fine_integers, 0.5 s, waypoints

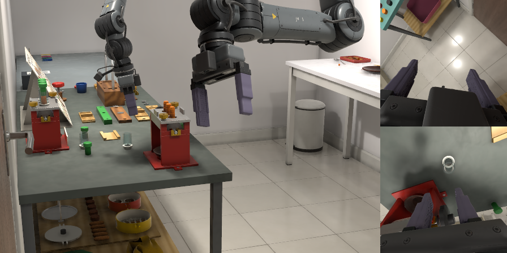R 307 -317 138, -14 13 -98, -45 -89 -6, 43. L 527 493 329, 18 44 -88, 29 -88 -38, 94. Base. Camera 1137 1326 593, -52 -81 -27, -84 54 0
30694,-31689,13828,-29508,6930,2569,4296,52748,49275,32864,-26728,-3522,-3345,9400,0,0,0

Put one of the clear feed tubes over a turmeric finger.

31953,-34009,8443,-31032,4513,32,4296,52729,49278,32857,-26731,-3522,-3343,9400,-3,-12,-2
